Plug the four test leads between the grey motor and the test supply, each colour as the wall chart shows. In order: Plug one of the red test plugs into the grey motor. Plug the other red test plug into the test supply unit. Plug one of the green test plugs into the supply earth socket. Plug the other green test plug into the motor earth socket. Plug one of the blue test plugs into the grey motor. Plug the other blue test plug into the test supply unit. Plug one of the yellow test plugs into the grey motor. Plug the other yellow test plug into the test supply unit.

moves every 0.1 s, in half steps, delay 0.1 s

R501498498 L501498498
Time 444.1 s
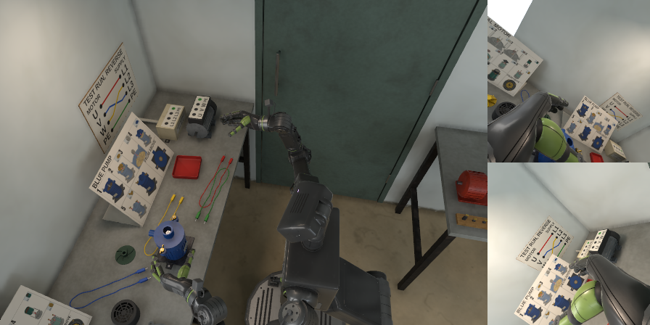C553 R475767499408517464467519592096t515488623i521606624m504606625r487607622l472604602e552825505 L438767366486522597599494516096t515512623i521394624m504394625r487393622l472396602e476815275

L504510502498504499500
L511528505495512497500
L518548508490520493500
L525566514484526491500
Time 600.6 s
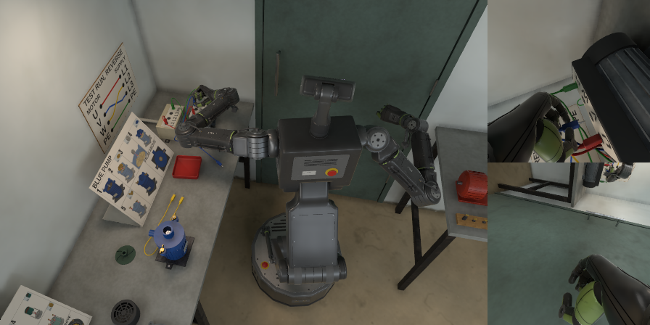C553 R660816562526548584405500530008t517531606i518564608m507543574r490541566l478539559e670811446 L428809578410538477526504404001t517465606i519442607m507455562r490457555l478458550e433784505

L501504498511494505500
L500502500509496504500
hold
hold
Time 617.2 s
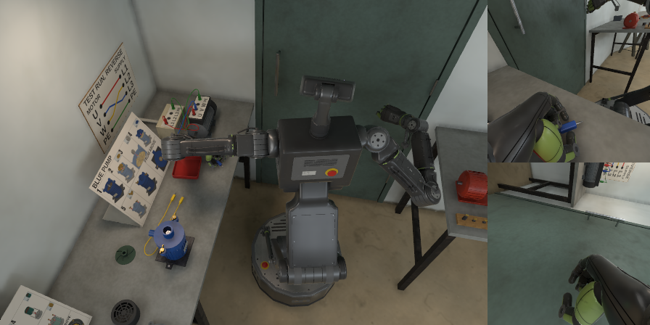C553 R660815562526548584405500530008t517531606i518564608m507543574r490541566l478539559e670811446 L459858520534587463424502435010t517471606i517435608m506457572r490459566l478461559e425766472

Lm500500502
hold
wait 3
L500500500t500499500i500501500
L502504501496500505500t500498499i500502499
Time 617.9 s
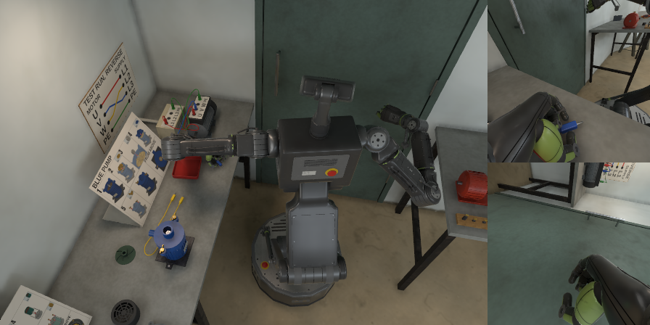C553 R660815562526548584405500530008t517531606i518564608m507543574r490541566l478539559e670811446 L459858520534587463424502435010t518471606i517435608m506457574r490459566l478461559e425766472

L501506503494500508500t500494498i501506498m500500498r500500498l501500498
Lt501488495i502511495m500500497r500500497
Lt502482491i503516491m500500497l501500497
Lt502483492i503515492m500500497r500500497
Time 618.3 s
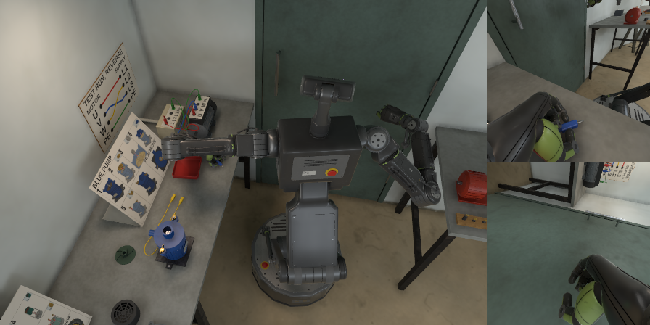C553 R660816562526548584405500530008t517531606i518564608m507543574r490541566l478539559e670811446 L459859520531587461424498435001t518465604i519441606m506457571r490459563l479461558e425766472

L500500500t502483491i503515491m500500497r500500497l500500498
Li503516491m500500497r500500497l500500498
Lt502483490i503517490m500500497r500500497l500499498
Lm500500497l501499498
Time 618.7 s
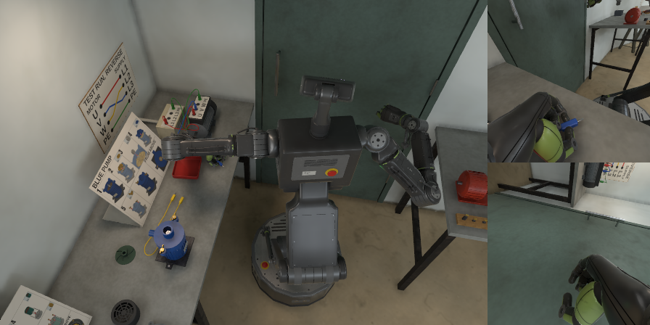C553 R660815562526548584405500530008t517531606i518564608m507543574r490541566l478539559e670811446 L459859520531587461424498435000t518463605i518440607m506457567r490460560l479460555e425766472

Lm500500497r500499497l500499498
hold
L503500499m500499498l500499498
L503494499r499499499
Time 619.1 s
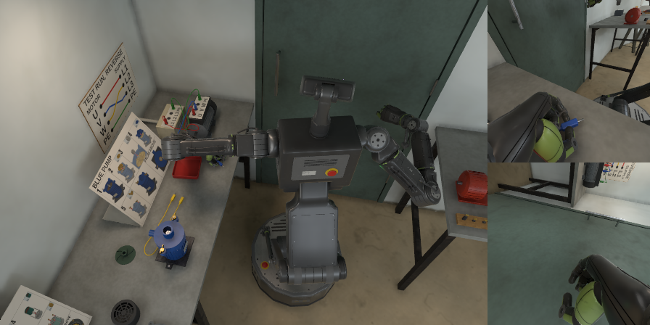C553 R660815562526548584405500530008t517531606i518564608m507543574r490541566l478539559e670811446 L459859520531587461424498435000t518463605i519440607m506457564r490459557l479459552e425766472

L501484498
L500474500
L501466503
L501460503
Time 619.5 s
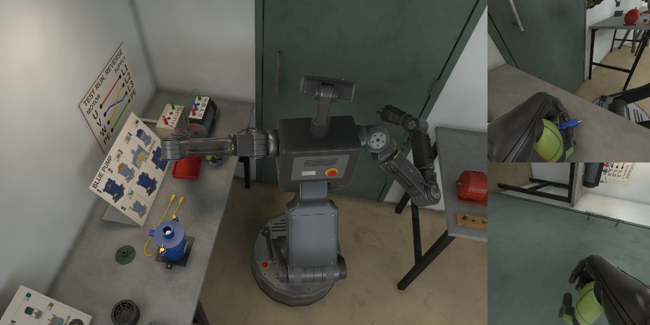C553 R660815562526548584405500530008t517531606i518564608m507543574r490541566l478539559e670811446 L459855520531587461424497435000t518463605i519440607m506456563r490458556l478458551e426763470

L502458501
L500472500498500499500
hold
hold
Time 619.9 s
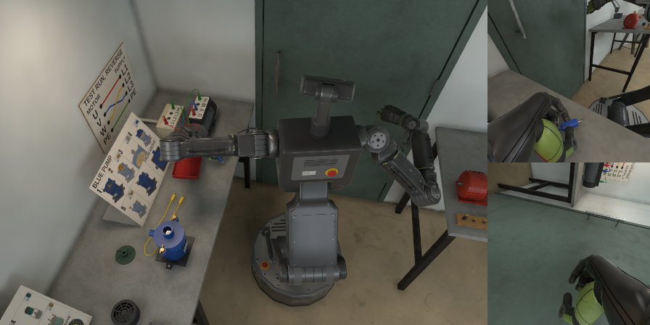C553 R660815562526548584405500530008t517531606i518564608m507543574r490541566l478539559e670811446 L459848520531587461424497435000t518463605i519440607m506456563r490458556l478458551e426761467

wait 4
L501500503
hold
L501498503
hold
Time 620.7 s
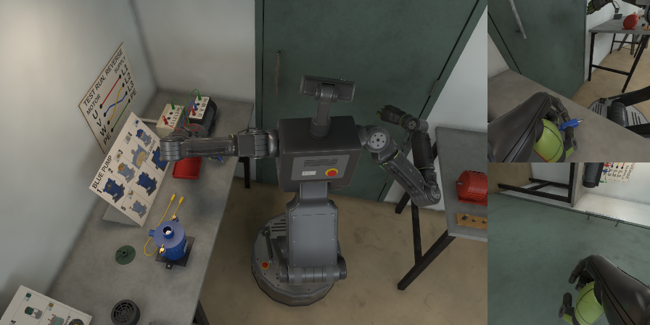C553 R660815562526548584405500530008t517531606i518564608m507543574r490541566l478539559e670811446 L459848520531586460424497435000t518463605i519440607m506456563r490458556l478458551e426761468

hold
L495478506506500505500
L489454515512498512500
L483430523518496517500
L478416528524496520500
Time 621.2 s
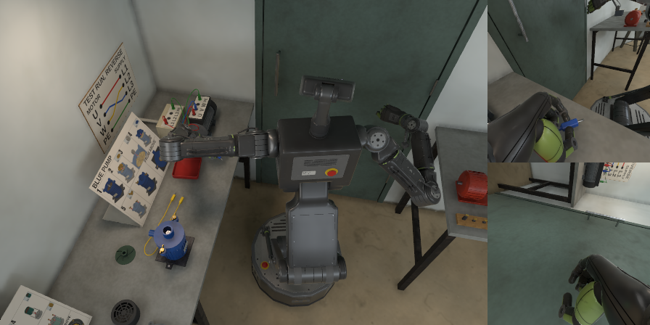C553 R660815562526548584405500530008t517531606i518564608m507543574r490541566l478539559e670811446 L457842522526590466425497434000t518463605i519440607m506456563r490458556l478458551e427755462

L475410530525496523500
L471412533524496524500
L470416537524494524500
L468418540524494524500
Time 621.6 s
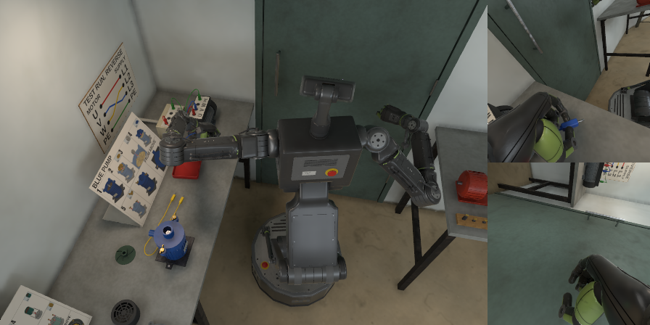C553 R660815562526548584405500530008t517531606i518564608m507543574r490541566l478539559e670811446 L451823530510598485428497431000t518463605i519440607m506456563r490458556l478458551e431748453

L465422541522494523500
L464426545520496524500
L460430548520496524500
L457432551522494523500
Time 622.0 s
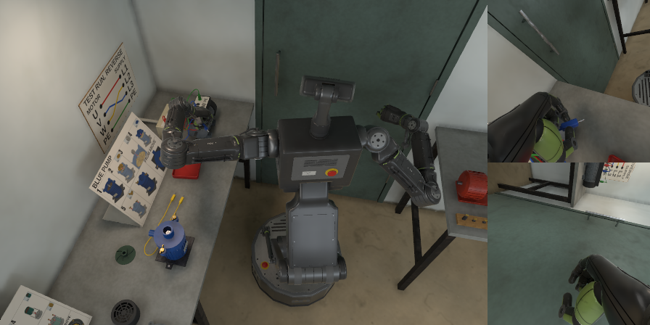C553 R660815562526548584405500530008t517531606i518564608m507543574r490541566l478539559e670811446 L442806540491600502431496428000t518463605i519440607m506456563r490458556l478458551e432746450

L453436553521494525500
L452444557521496525500
L448454560521496525500
L445462561522494528500
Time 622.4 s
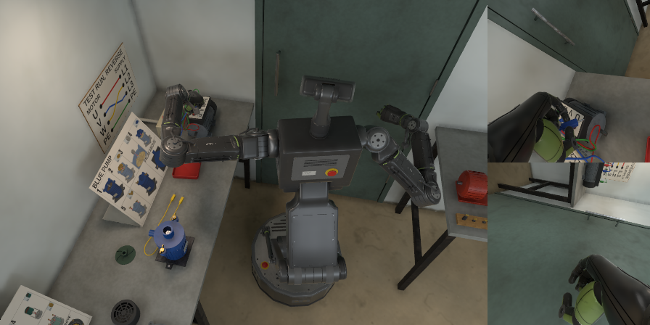C553 R660815562526548584405500530008t517531606i518564608m507543574r490541566l478539559e670811446 L430792552473595518435495424000t518463605i519440607m506456563r490458556l478458551e431747454

L445478563522496528500
L443494562522496528500
L444514560522496528500
L445530558522496528500
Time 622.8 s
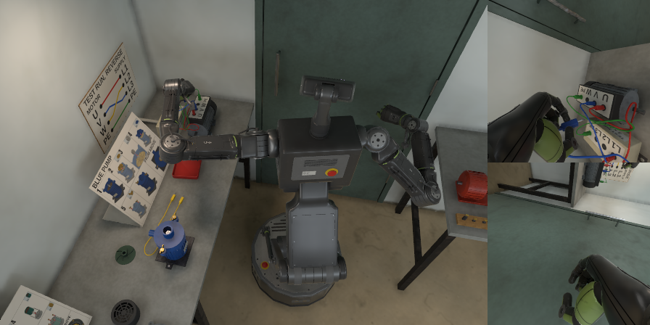C553 R660815562526548584405500530008t517531606i518564608m507543574r490541566l478539559e670811446 L417789566454583531439495421000t518463605i519440607m506456563r490458556l478458551e428751460

L445546556521498527500
L447560553521498525500
L448570551520498523500
L452572546519500522500
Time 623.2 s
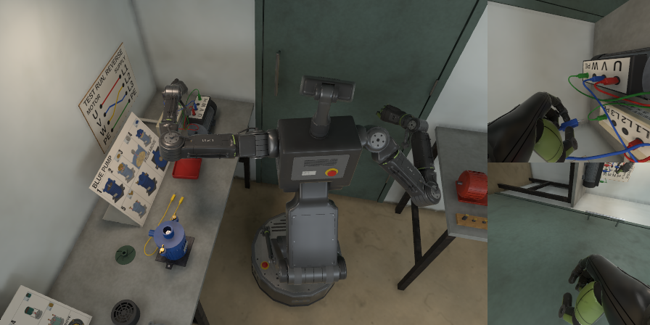C553 R660815562526548584405500530008t517531606i518564608m507543574r490541566l478539559e670811446 L404799578438567542441496419000t518463605i519440607m506456563r490458556l478458551e426756467

L460566539516500518500
L468558531511500514500
L477544522508500512500
L484530515505500509500
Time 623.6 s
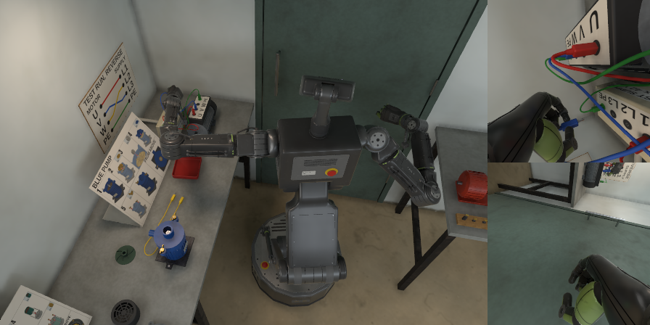C553 R660815562526548584405500530008t517531606i518564608m507543574r490541566l478539559e670811446 L395812587431554548442497419000t518463605i519440607m506456563r490458556l478458551e425764474

L492514507503502503500
hold
L502498501502500501500
hold
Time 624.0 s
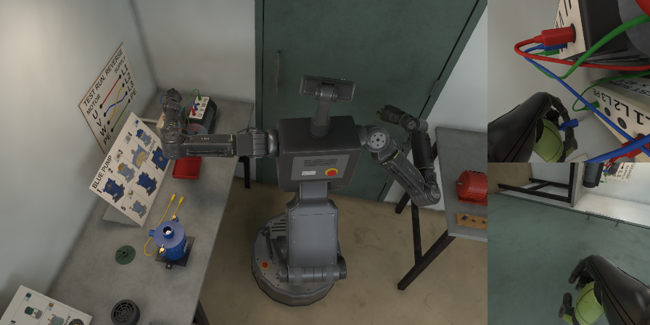C553 R660815562526548584405500530008t517531606i518564608m507543574r490541566l478539559e670811446 L393815588430551549441497419000t518463605i519440607m506456563r490458556l478458551e425765475

Lt503484490i503517488m500499500r500499499l500500499
hold
hold
hold
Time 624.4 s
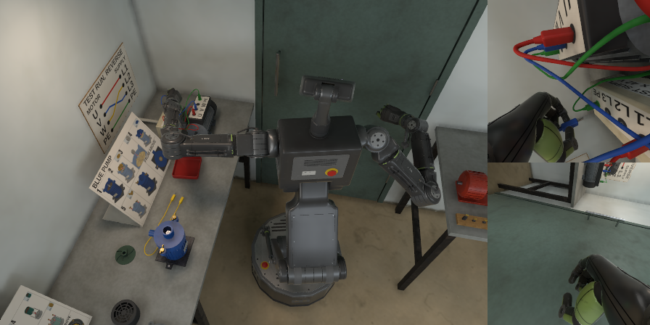C553 R660815562526548584405500530008t517531606i518564608m507543574r490541566l478539559e670811446 L394815588430551550441498419001t519463606i518441607m506455563r490457556l478458551e425765475

hold
hold
hold
hold
hold
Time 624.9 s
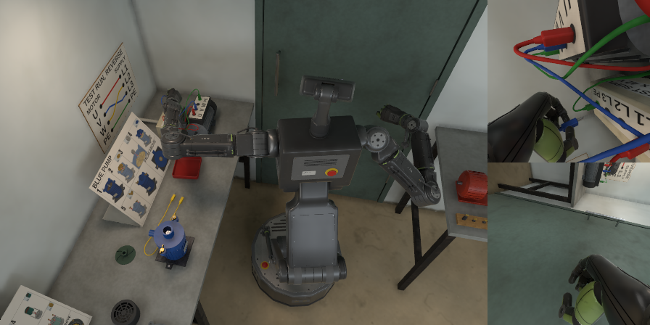C553 R660815562526548584405500530008t517531606i518564608m507543574r490541566l478539559e670811446 L394815588430551550441498419001t519463606i518441607m506455563r490457556l478458550e425765475

hold
hold
hold
hold
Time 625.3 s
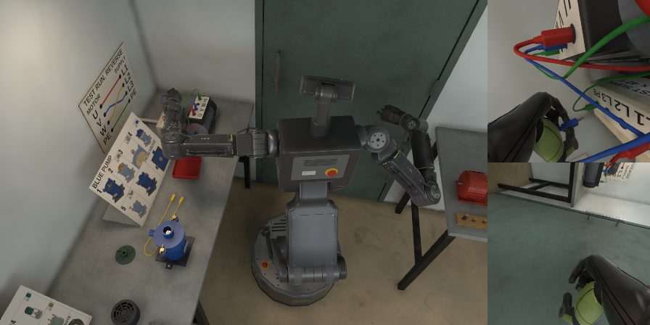C553 R660815562526548584405500530008t517531606i518564608m507543574r490541566l478539559e670811446 L394815588430551550441498419000t519463605i518441607m506455563r490457556l478458550e425765475

hold
hold
hold
hold
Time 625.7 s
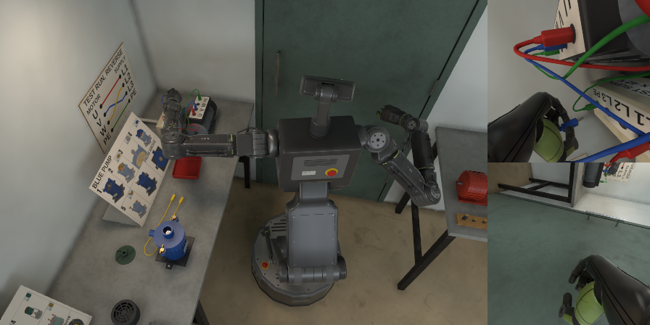C553 R660815562526548584405500530008t517531606i518564608m507543574r490541566l478539559e670811446 L394815588430551550441498419000t520463605i518441607m506455563r490457556l478458550e425765475

Lt501484490
hold
hold
hold
L500512500503500499500
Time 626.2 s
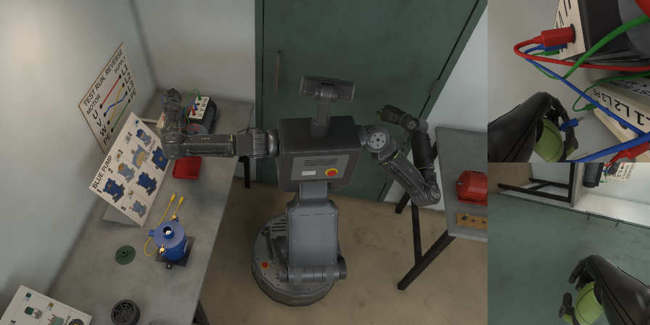C553 R660815562526548584405500530008t517531606i518564608m507543574r490541566l478539559e670811446 L394815588430551550441498419000t519463605i518441607m506455563r490457556l478458550e425765475

L496522498503498497500
L496524498505498498500
L498520499505500498500t501482489i504518489
L500518500503500497500
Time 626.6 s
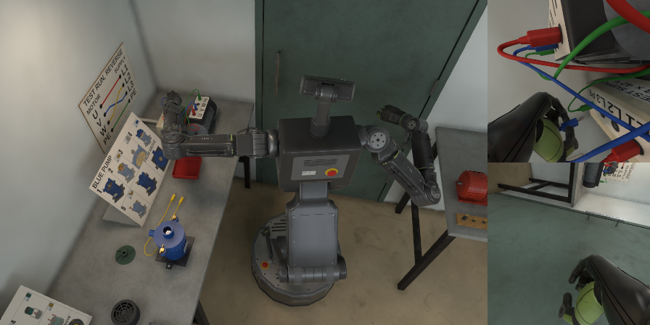C553 R660815562526548584405500530008t517531606i518564608m507543574r490541566l478539559e670811446 L393820588430551551442501419000t519463605i518441607m506455563r490457556l478458550e425767476

L502516501503500499500
L502518501
Re500500500 L504516500e501506503
hold
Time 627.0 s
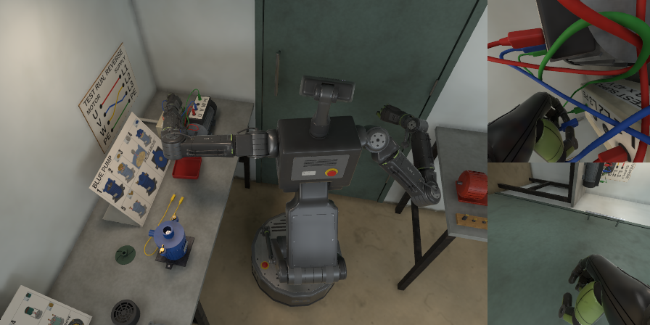C553 R660816562526548584405500530008t517531606i518564608m507543574r490541566l478539559e670812447 L393824588431551551442502419000t519463606i518441608m506455563r490457556l478458550e425769476

hold
hold
hold
L500498500
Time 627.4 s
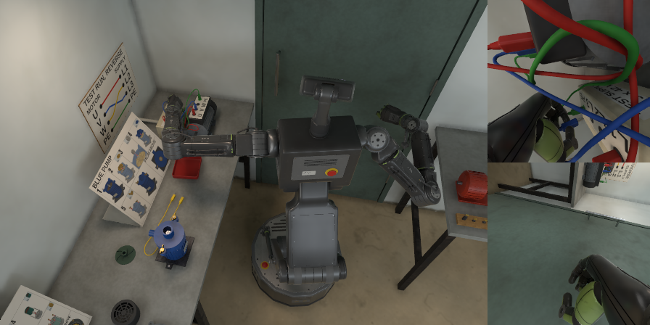C553 R660816562526548584405500530008t517531606i518564608m507543574r490541566l478539559e670811446 L393824588431551551442502419000t519463606i518441608m506455563r490457556l478458550e425768477

hold
L500502500501500503500
L500508500499502506500
L500510500500504509500
L500510500501502507500
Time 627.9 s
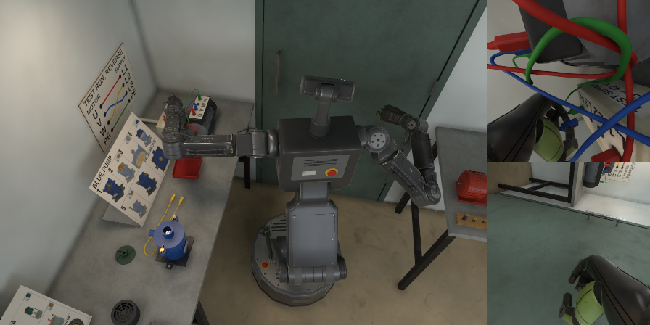C553 R660815562526548584405500530008t517531606i518564608m507543574r490541566l478539559e670811446 L393826588430549552441500419000t519463606i518441608m506455563r490457556l478458550e425769477

L502508501502502505500
L502506501
L502506501
L502504501t501481488i504519488
